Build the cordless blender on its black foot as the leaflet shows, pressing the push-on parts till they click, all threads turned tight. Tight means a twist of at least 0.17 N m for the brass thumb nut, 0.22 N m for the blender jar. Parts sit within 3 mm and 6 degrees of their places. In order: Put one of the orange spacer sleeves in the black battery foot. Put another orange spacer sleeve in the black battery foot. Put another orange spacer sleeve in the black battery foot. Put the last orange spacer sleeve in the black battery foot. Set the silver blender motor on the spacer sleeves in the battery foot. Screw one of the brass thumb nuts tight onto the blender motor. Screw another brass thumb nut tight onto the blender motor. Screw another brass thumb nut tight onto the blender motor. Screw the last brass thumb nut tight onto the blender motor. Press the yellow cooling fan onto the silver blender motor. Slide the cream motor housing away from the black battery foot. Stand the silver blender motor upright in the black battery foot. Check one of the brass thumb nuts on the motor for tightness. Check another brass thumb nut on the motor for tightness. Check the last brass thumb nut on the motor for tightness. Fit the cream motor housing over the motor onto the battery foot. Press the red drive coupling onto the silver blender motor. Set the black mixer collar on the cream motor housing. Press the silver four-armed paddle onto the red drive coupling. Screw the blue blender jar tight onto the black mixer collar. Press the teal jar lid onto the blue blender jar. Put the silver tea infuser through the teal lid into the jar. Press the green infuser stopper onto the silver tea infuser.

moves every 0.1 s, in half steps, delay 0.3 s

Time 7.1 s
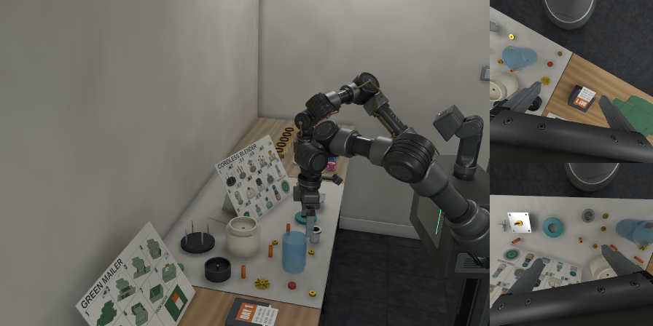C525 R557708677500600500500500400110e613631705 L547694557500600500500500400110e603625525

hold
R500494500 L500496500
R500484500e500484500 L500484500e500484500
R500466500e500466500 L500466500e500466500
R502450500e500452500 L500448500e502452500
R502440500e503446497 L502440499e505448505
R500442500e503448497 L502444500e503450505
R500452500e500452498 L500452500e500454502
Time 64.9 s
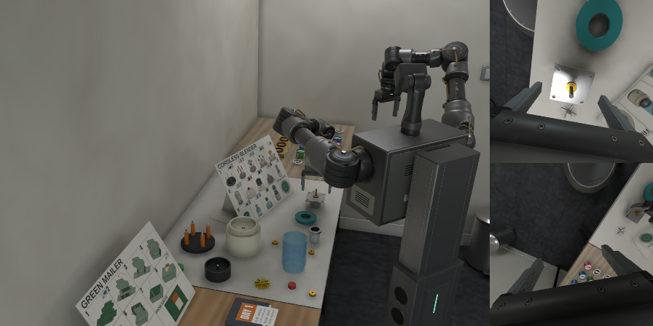C525 R656683767500600500411500454110e708607731 L579756728500600500402500522107e541660688

L499540498
L498540500
L500534500
L500528498
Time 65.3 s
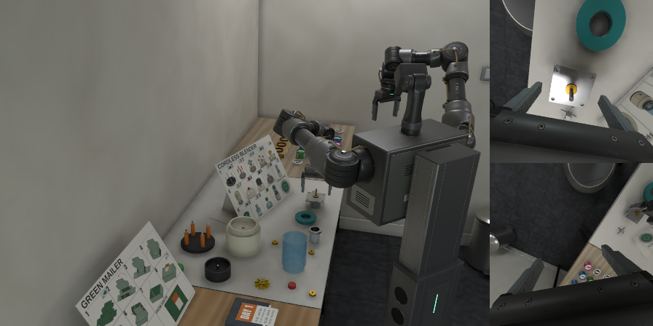C525 R656683767500600500411500454110e708607731 L578759728500600499402500522107e541662688

L500514498
L500506500
hold
L500500500502500499460
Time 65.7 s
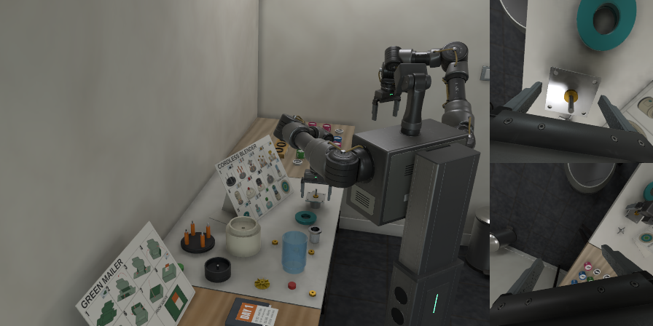C525 R656683767500600500411500454110e708607731 L578765728500600499402500522107e542667688

L500500498502500499460
L500500498500500500460
hold
L500500500500500500460
L500500500500500500490
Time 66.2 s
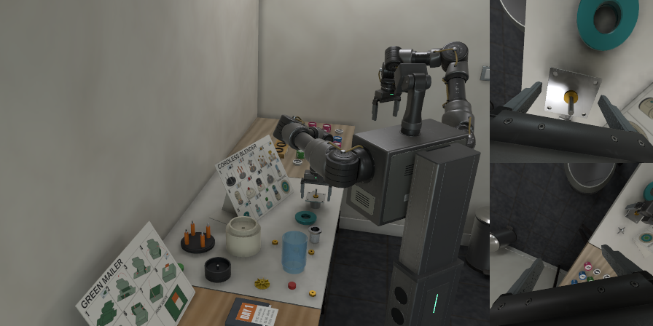C525 R656683767500600500411500454110e708607731 L578766728500600501402500522106e541668688

L500500500500500500490
L500500500500500500490
hold
hold
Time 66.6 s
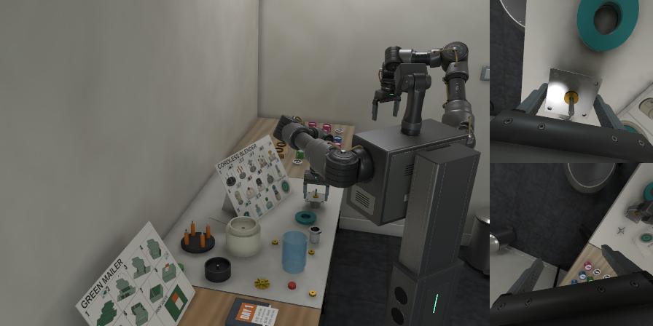C525 R656683767500600500411500454110e708607731 L579766727500600500402500522083e541668688

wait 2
L493472496
L482448488e476454488
L454432468
L429438446
L404448430
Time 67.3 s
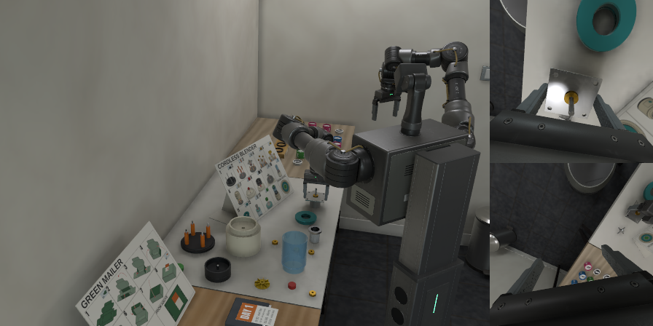C525 R656683767500600500411500454110e708607731 L578763727500600500402500522083e541667688

L397456424
L392462419498502500500e398462418
L392462419e402460409
L390462416e410462403
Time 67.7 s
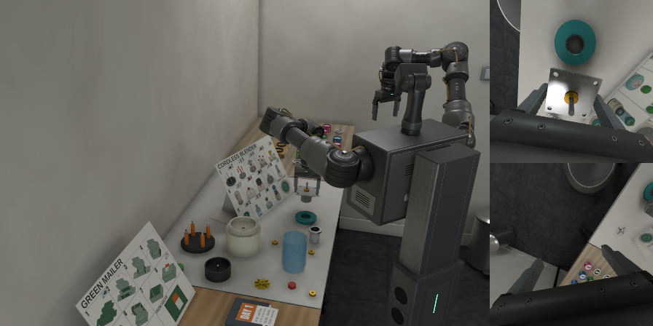C525 R656683767500600500411500454110e708607731 L564752717500600501402500522083e527657680

L392462419
L390462418
L392464419500502500500
L392464419
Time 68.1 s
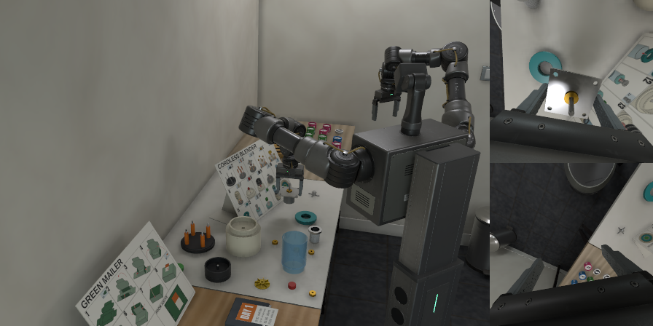C525 R656683767500600500411500454110e708607731 L544746702500600500403500523083e509650664

L394464419e448480381
L393462421e458482381
L393462421e466490383
L393464421e472500384
